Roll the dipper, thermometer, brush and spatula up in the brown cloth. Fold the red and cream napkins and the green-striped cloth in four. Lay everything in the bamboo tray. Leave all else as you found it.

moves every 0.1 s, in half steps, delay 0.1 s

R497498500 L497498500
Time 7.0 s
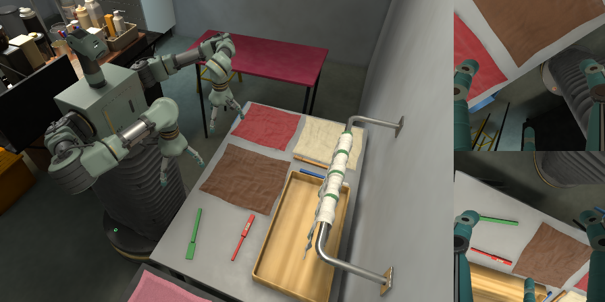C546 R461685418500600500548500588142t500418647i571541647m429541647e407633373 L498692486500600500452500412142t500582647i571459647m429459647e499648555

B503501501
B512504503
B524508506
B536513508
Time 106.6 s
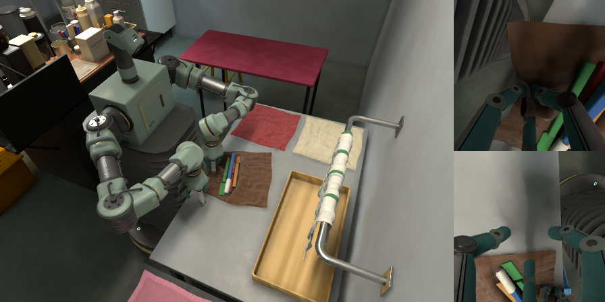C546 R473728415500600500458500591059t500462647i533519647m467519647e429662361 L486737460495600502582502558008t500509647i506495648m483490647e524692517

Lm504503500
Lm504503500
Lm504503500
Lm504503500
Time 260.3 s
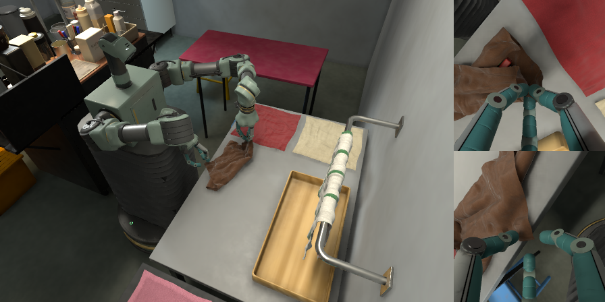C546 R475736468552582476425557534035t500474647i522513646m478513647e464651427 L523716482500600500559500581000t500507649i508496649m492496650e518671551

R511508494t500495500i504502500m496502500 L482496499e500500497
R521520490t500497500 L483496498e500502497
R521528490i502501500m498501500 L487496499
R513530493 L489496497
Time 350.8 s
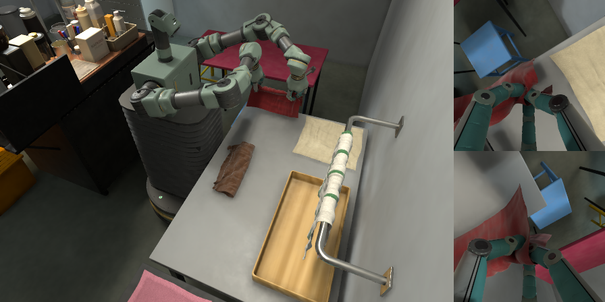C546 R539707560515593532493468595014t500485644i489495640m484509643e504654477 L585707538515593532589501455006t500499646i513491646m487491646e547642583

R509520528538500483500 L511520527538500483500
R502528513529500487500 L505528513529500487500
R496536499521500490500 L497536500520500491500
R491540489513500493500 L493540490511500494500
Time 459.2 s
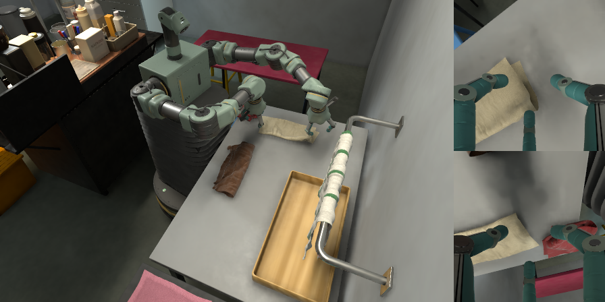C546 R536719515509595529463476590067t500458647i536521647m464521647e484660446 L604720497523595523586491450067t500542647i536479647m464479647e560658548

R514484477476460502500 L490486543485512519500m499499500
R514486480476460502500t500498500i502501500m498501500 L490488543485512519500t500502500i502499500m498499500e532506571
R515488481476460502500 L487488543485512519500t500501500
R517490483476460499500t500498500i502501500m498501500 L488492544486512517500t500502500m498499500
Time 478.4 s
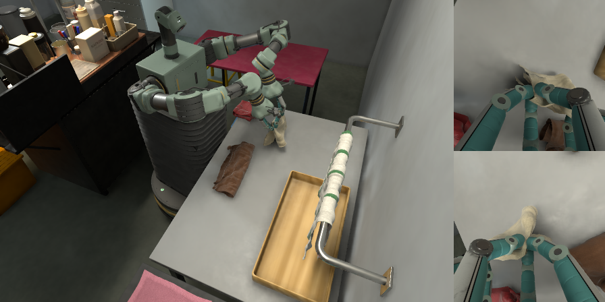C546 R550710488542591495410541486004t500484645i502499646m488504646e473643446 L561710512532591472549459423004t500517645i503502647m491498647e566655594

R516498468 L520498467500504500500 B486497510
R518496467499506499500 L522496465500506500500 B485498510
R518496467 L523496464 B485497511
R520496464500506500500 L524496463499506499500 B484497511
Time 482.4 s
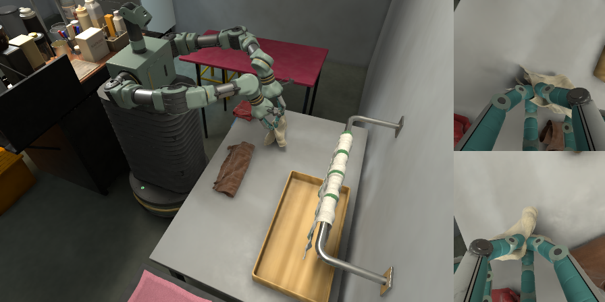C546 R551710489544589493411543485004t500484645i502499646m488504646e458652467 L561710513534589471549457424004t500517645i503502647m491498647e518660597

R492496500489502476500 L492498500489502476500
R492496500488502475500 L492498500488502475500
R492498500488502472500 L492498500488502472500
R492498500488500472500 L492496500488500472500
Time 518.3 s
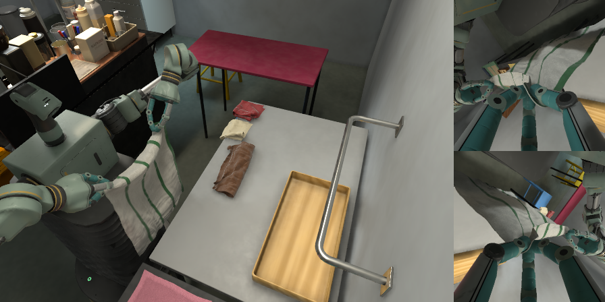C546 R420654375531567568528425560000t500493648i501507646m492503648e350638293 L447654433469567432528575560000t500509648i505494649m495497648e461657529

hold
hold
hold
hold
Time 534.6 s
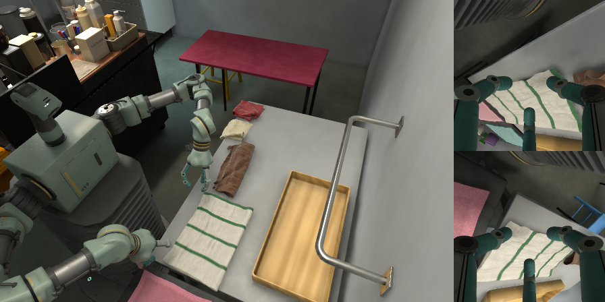C546 R443720361521591537536458583056t500464647i531518647m469518647e378648296 L474720424485591460539542582055t500536647i530482646m470482646e471673516

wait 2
L499496499500504497500
R497496503 L500494497501510496500
R496494504497498500500 L501490496501518493500
R494492506496496502500t500499500 L501486493503526491500t500501500i501500500m499499500
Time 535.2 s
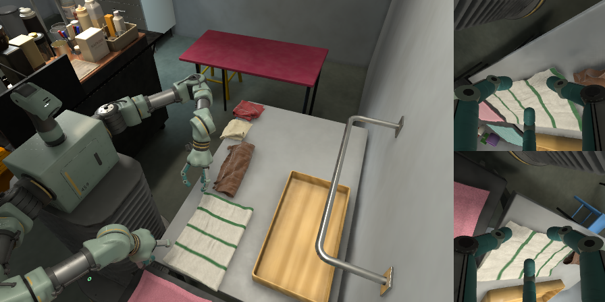C546 R443720361520590537536458583056t500464647i531518647m469518647e378648296 L474720424485591460541542581055t500536647i530482646m470482646e471673516

R493490507494494500500 L503482491503534489500
R493490507494494500500i501501500m499501500 L503480489502540486500
R492488509494494500500 L501480487502544483500
R492488509493494502500 L501480484502546483500t500501500i501499500m499500500
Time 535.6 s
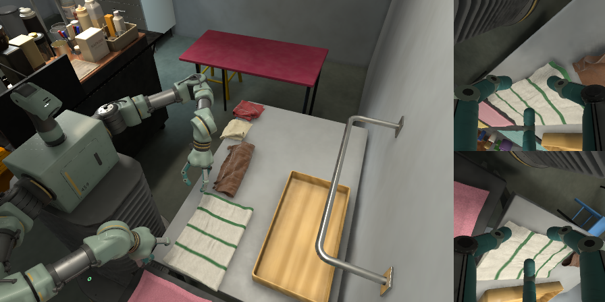C546 R442719362519591536534460585057t500463647i531518647m469518647e379647297 L474718422484592464556538574056t500536647i531482646m469482646e473670513

R492488509493494502500 L501480484502546483500
R492490509493494502500t500499500i501500500m499500500 L502480483502546483500
R492490509496494502500 L504482484502546483500
R490490510496494502500t500498500 L502482483502546483500t500501500i501500500m499499500
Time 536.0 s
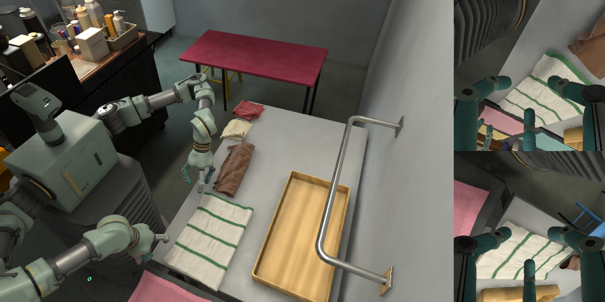C546 R441717363517593533532463587058t500463647i532519647m468519647e380644299 L475715420484594469576531557058t500537647i532482646m468482646e475667508

R490490510496494502500 L502484483502546483500
R490490510493492502500 L502484480502546483500t500501500i501499500m499499500
R490490510493492502500 L502486480502546483500
R492492512493492502500t500499500i502501500m499501500 L502488480502546483500
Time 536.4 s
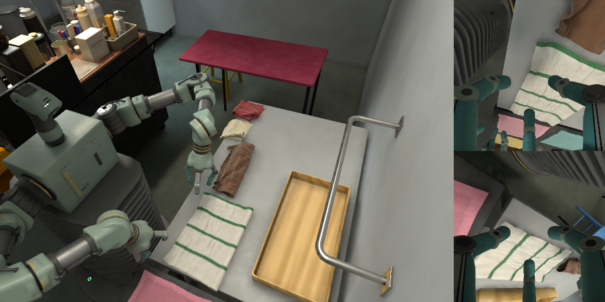C546 R440716365515594531529466589060t500461647i533519647m467519647e382642300 L476713417486596475590523536059t500538647i532481646m467481646e476663502

R492492512494494500500 L502490480502546483500e505472463
R493492510494494500500m498501500 L502492480502546483500t500501500i501500500m499499500
R493492510494494500500 L502494480502546483500
R492492512493494502500 L501496479502546486500t500502500i502499500
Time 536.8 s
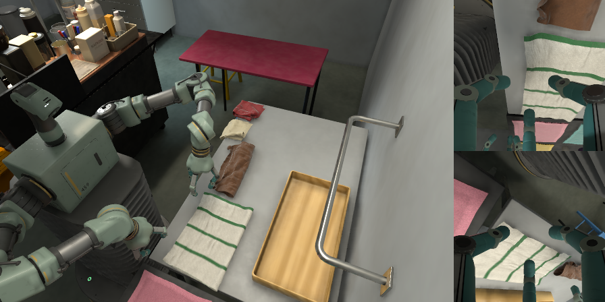C546 R439715366514595528526469592062t500461647i534520647m466519647e383640302 L477711414489597479598514512060t500538647i533481646m467481646e477659497

R492494512493494502500 L502496477501546487500t500501500m499500500
R492494512493494502500t500499500i501501500m499501500 L504498476501548490500t500501500m499500500
R492494512494494500500 L504498476500548492500
R492494512494494500500t500498500m499501500 L504498473501548493500
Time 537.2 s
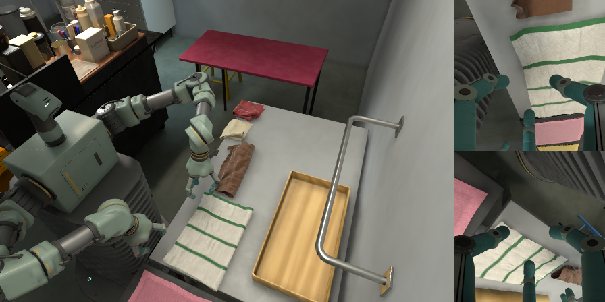C546 R438715368512596525523473594063t500460647i534520647m465520647e385638304 L477711411491598483599506486063t500540647i534480646m466480646e477656491

R492494512494494500500 L504496473501548493500
R492494512494492503500 L502496472501548490500t500501500i501499500m498499500
R492496512494492503500 L502496472501548490500
R492496512494492503500t500499500i502501500m499501500 L503498470501548490500t500502500i502499500
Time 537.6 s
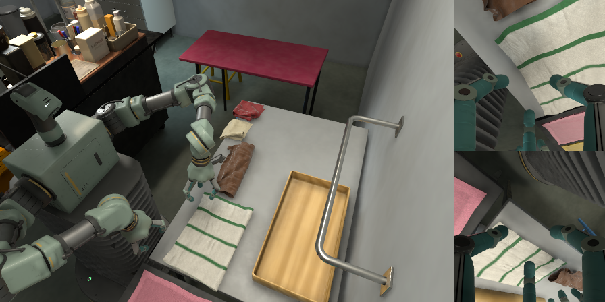C546 R437714369511597522520476595066t500459647i535520647m465521647e386636306 L478711407491599486592503460064t500540647i535480646m465480646e478654485

R492498512493494502500 L502498469501548493500
R492498512494494500500 L503498467501548493500m499499500
R492498512494494500500 L502498469501548493500t500501500
R492498512494494500500t500499500m499500500 L502498469500548492500t500501500m499499500
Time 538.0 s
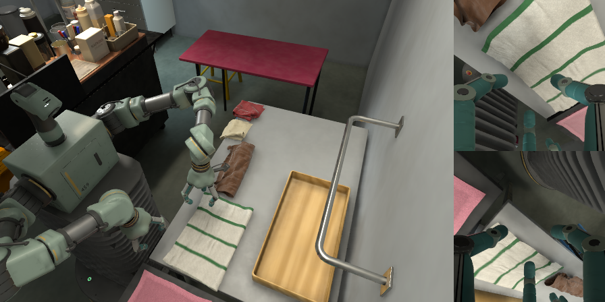C546 R436714371509598519516480597068t500458647i536521647m464521647e388634308 L479711402492599489578499437067t500542647i536479646m464479646e478652478

R493498513493494502500 L502498469500548492500i501500500
R492498514494494503500 L502496469501548490500t500502500i501499500m499499500
R492498514494492503500 L502496469501548490500t500501500
R492498514496492502500t500499500i501501500m498501500 L501496467501548490500
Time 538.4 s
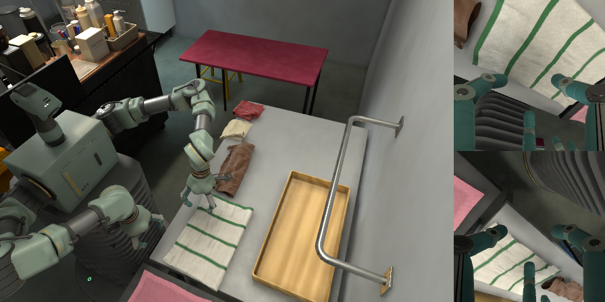C546 R435714373507598516513483598069t500457647i537521647m463521647e390632311 L480711397494599491558497419069t500543647i537479646m463479646e478651472

R493498513494492500500 L501498467501548493500
R492498514494494500500t500499500m499501500 L499498469501548493500t500501500i502499500m498500500
R492500514494494500500 L501498470500548494500
R492500514496494502500t500498500i502501500m499501500 L501498470500548494500
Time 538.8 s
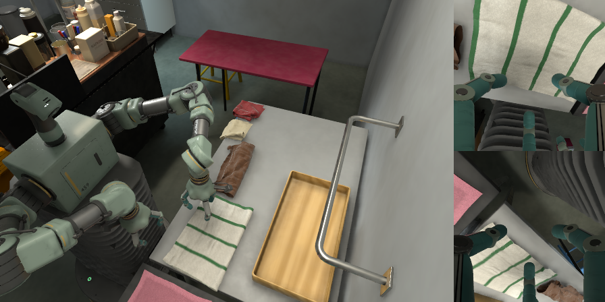C546 R434714375506599514509486599071t500457647i537522647m462522647e392631313 L480711391496600494534495406071t500543647i537478646m463478646e477649465

R492500514494492503500 L501500470500548497500
R492500514494492503500 L501500470501550496500t500501500m499499500
R493500516494492503500 L499502472503550497500
R493500516496494502500m499500500 L499504472501550496500t500501500
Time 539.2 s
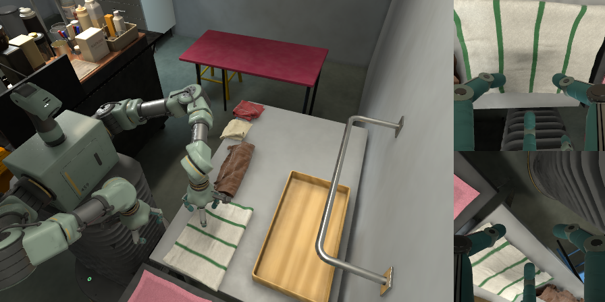C546 R433714377504599511505489599074t500455647i539523647m462523647e394630316 L481711386497600495508495400073t500544647i539477646m461478646e476648460

R493502516494494500500 L498504470501548499500
R492502514494494500500 L498504470500546497500
L498502479501534499500
hold
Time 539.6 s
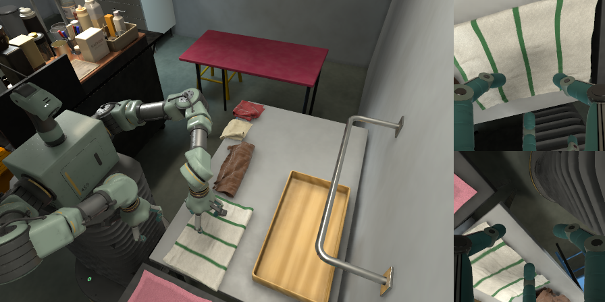C546 R432715379503600508502492600074t500455647i539523647m461522647e397629319 L481712381497600497481496402074t500545647i539477646m461478646e474648453

hold
L499498501
hold
hold
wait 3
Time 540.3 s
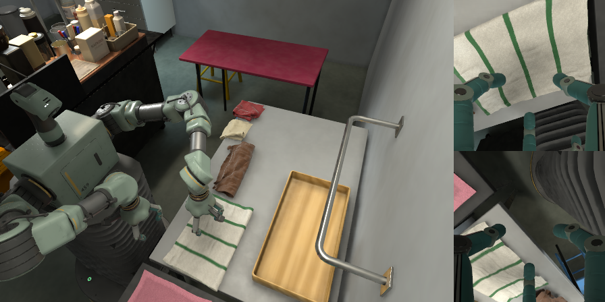C546 R432715379503600508501492600074t500455647i539523647m461522647e397628320 L481713380497600497473497404074t500545647i539477646m461478646e474648451

hold
R496498507499498501500t500499500i501500500m499501500 L498502493499514499500t500501500i501499500m499499500
R495500511496494502500 L500504483500530497500
R493502516496492502500 L498508473500544497500
R495504517494492500500t500498500i502501500m499501500 L498508470501548499500t500502500i502500500m499499500
R493504516496494502500 L496508469501548499500
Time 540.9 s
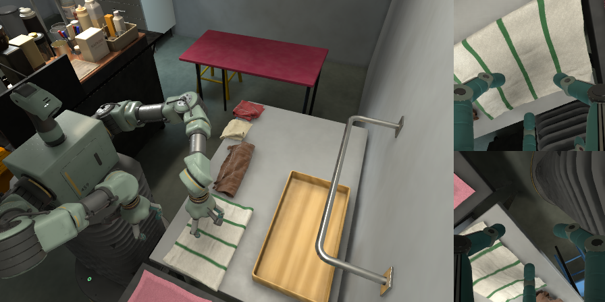C546 R431715381502600506499494600075t500454647i539523647m460523647e399628321 L481714378498600498461497408076t500546647i539477646m460477646e473649449

R493504516494494503500t500499500 L496508469501548499500
R493504516494494503500 L496508469501550496500
R492504517493492502500t500499500m499500500 L498510470501548496500i501499500m499500500
R493504516 L498508473501544496500
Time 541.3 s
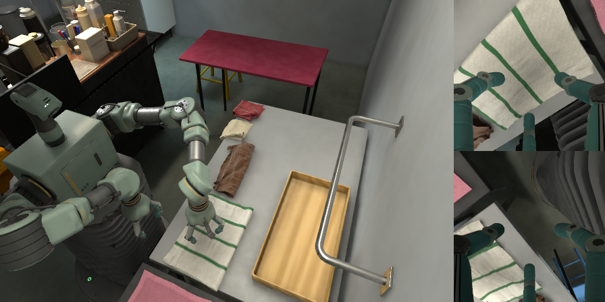C546 R431716383501600503495497600078t500453647i541523647m460524647e401627324 L481715373498600499438498421078t500547647i541477646m460476646e471650443

R495502514496494502500e512494522 L497508477500538497500
R495502511497496500500 L498504482500530497500
L497504486500522500500
R497500506 L497500492500514500500
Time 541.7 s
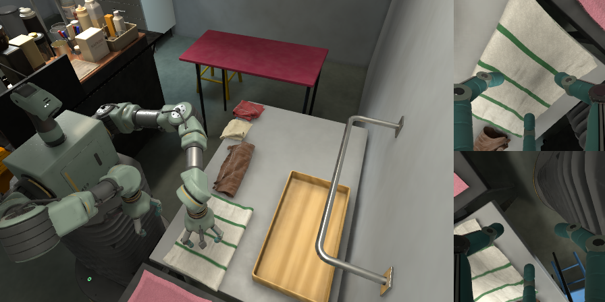C546 R430717385500600501492499600079t500452647i541524647m459523647e403626328 L481717369500600500422500438079t500547647i541476646m459477646e470650438

hold
hold
hold
hold
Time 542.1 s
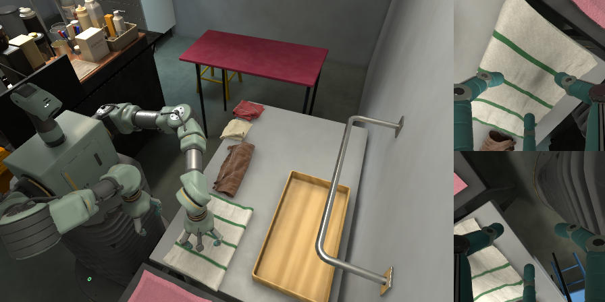C546 R430717385500600500491500600079t500452647i541524647m459523647e403626329 L481717367500600500418500442079t500547647i541476646m459477646e469651437

hold
B503502500
B512507500
B525515500
R506500503499500501500 B537522500
B545527500
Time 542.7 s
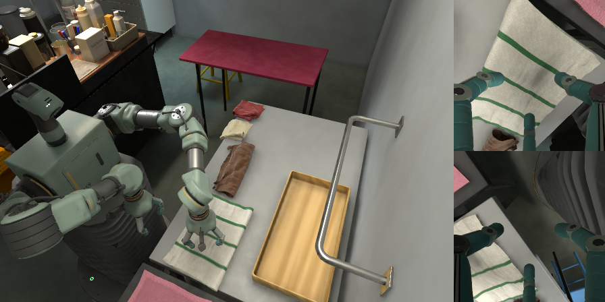C546 R433717386501600501491499600079t500452647i541524647m459523647e408626329 L484717367501600500418500443079t500547647i541476646m459477646e474651437

B547528500
L497496503 B543526500
B533520500
B520512501
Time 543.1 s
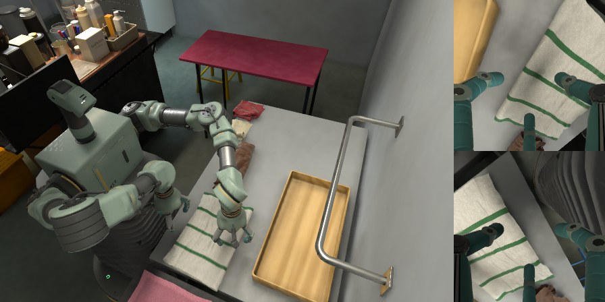C546 R457718388500600500491500600079t500452647i541524647m459523647e429626332 L508718370499600500418499442079t500547647i541476646m459477646e495651439

hold
hold
hold
hold
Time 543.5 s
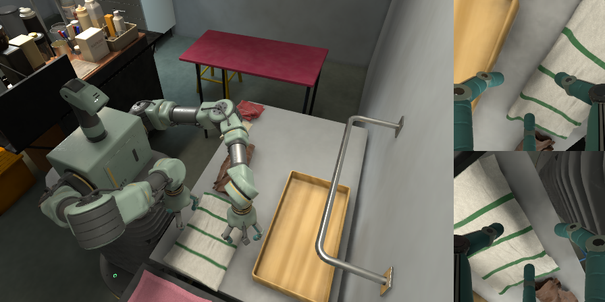C546 R461717389500600500491500600079t500452647i541524647m459523647e435625333 L512717371500600500418500442079t500547647i541476646m459477646e501650441

hold
hold
hold
hold
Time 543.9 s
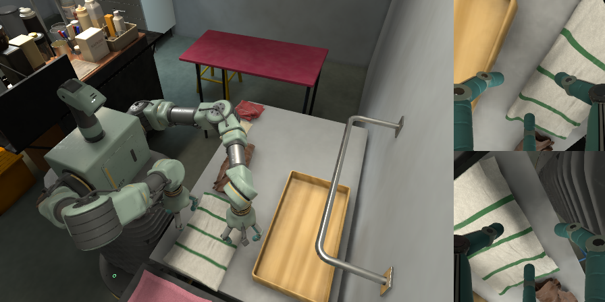C546 R461718389500600500491500600079t500452647i541524647m459523647e435626332 L513718371500600500418500442079t500547647i541476646m459477646e500651440

hold
hold
hold
R500504503 L497504500
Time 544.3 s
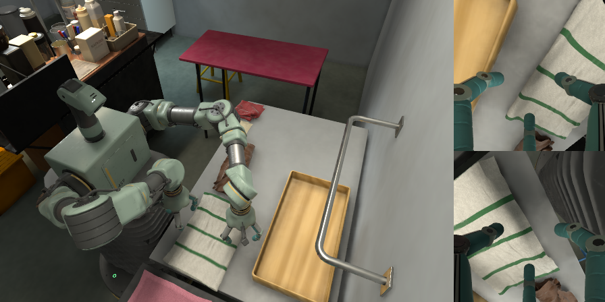C546 R461717389500600500491500600079t500452647i541524647m459523647e435626333 L512717371500600500418500442079t500547647i541476646m459477646e501651440

R502510504 L496510499
R504520507 L493520499
R506530508500502500500 L493528499500502500500
R507540510 L491538497
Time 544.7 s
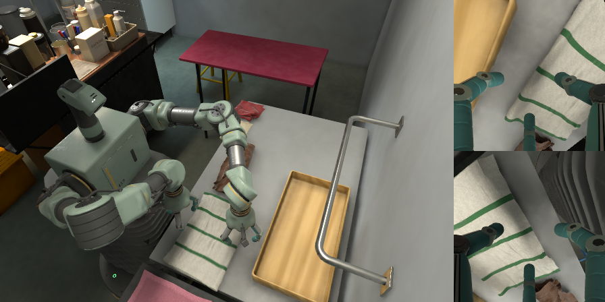C546 R462719389500600500491500600079t500452647i541524647m459523647e436627333 L512719371500600500418500442079t500547647i541476646m459477646e501652440

R509548511 L491546497
R507552510500502500500 L493552496500502500500
R507554510 L494554497
R504550507 L494550500
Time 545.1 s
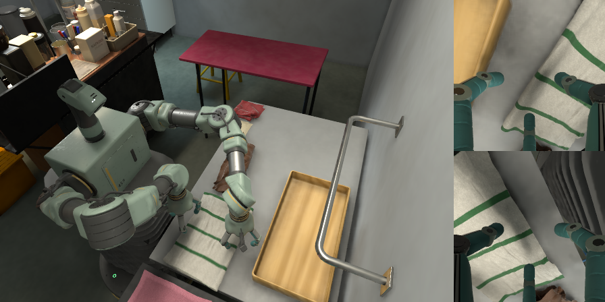C546 R463726391500600500492500600079t500452647i541524647m459523647e441631335 L511726370500600500418500443079t500547647i541476646m459477646e501656439

R503544506 L496542502
R502534504 L497532503
R500524503 L499524501
R500514503
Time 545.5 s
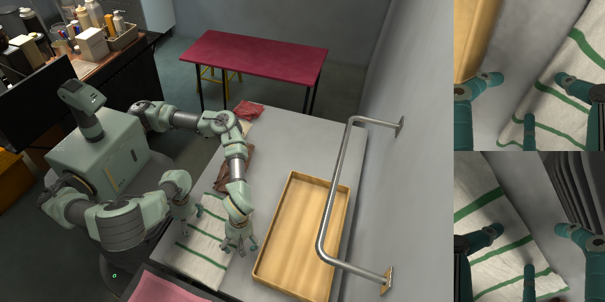C546 R464734391500600500493500600079t500452647i541524647m459523647e445636336 L511734370499600500417500444079t500547647i541476646m459477646e502661438

R499506501
hold
hold
hold
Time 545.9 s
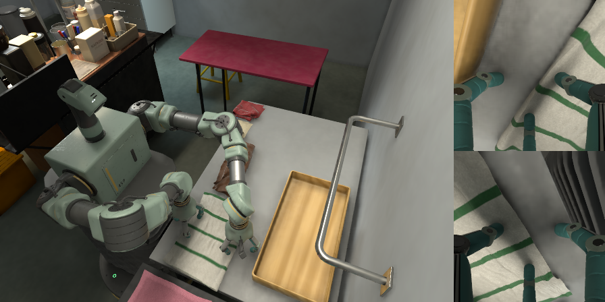C546 R464736392500600500492500600079t500452647i541524647m459523647e446638336 L511736370500600500418500443079t500547647i541476646m459477646e502662438

R499498501 L497500503
R499502501 L499502501
R499504501 L499506501
R499506501 L499506501
R499506501 L497506500
